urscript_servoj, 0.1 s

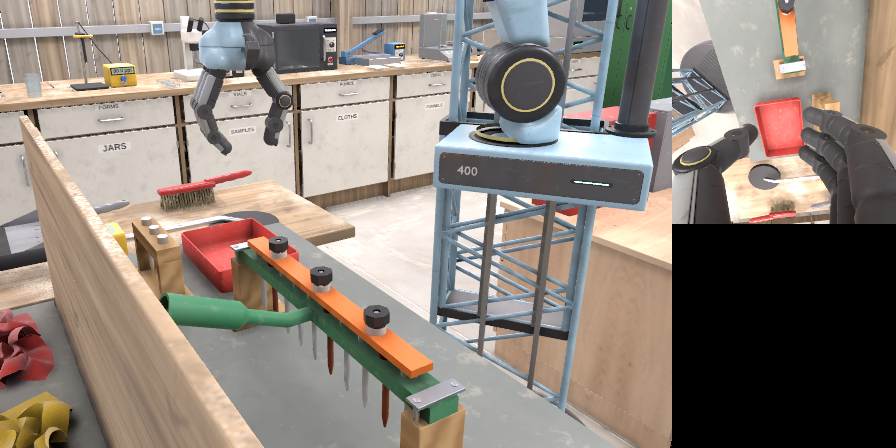R joints 68 11 21 121 -5 49 3, 393 -382 282, 0 0 -100, 69 -73 1, 58, tips 0 -48 176, 30 33 178, 0 33 178, -30 33 178. Torso joints 523. Camera 1210 144 495, -85 -38 -36, -40 92 -1
servoj([1.1870, 0.1844, 0.3684, 2.1107, -0.0882, 0.8553, 0.0443])
rq_move(159)
set_thumb([0.000, -0.048, 0.176])
set_index([0.030, 0.033, 0.178])
set_middle([0.000, 0.033, 0.178])
set_ring([-0.030, 0.033, 0.178])
set_torso([0.523])

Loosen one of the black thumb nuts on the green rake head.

servoj([1.1062, 0.1858, 0.3280, 2.1165, -0.0819, 0.8457, 0.4045])
rq_move(183)
set_thumb([0.000, -0.036, 0.176])
set_index([0.030, 0.029, 0.178])
set_middle([0.000, 0.029, 0.178])
set_ring([-0.030, 0.029, 0.178])
